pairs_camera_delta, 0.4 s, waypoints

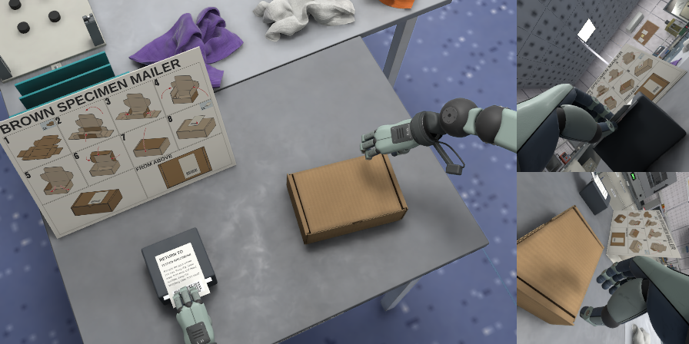R 253 -38 1273, -6 23 97, -99 6 -8, 40, tips 13 13 104, 18 65 105, 4 66 105, -10 66 102. L -130 238 1212, -28 -41 87, 25 84 48, 0, tips 13 -34 104, 18 -45 105, 3 -46 106, -11 -43 103. Base. Camera 1287, -2 -40 -92

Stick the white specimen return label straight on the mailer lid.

R: position x=+0 y=+0 z=+0 grip=-1 thumb thumb_x=+0 thumb_y=+0 thumb_z=-1 index index_x=+0 index_y=-1 index_z=+0 middle middle_x=+0 middle_y=+0 middle_z=+0 ring ring_x=+0 ring_y=+0 ring_z=+0 | L: position x=+0 y=-4 z=-11 rotation rx=-0.2 ry=+0.1 rz=+0.0 thumb thumb_x=+5 thumb_y=-32 thumb_z=-17 index index_x=-1 index_y=+18 index_z=-10 middle middle_x=+1 middle_y=+12 middle_z=-6 ring ring_x=+1 ring_y=+6 ring_z=-3
